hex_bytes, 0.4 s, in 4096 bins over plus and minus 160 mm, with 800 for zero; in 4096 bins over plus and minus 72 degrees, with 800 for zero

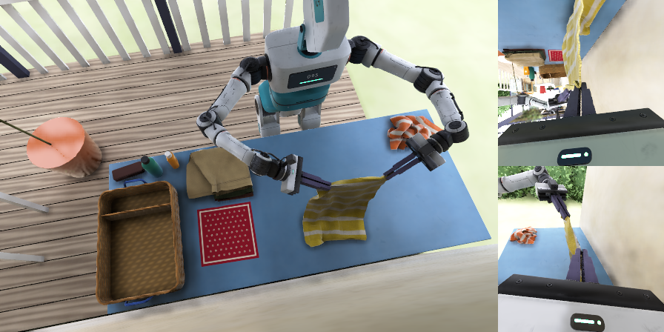R 249 941 298, 90 40 -17, -18 -1 -98, 4. L 471 939 335, -80 40 -46, 49 -1 -87, 4. Base. Camera 1296, -3 93 37, 100 3 0

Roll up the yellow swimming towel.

5C55CF8108A37B57B3FFFA3B5CF81B8A484E84AFFF800800800
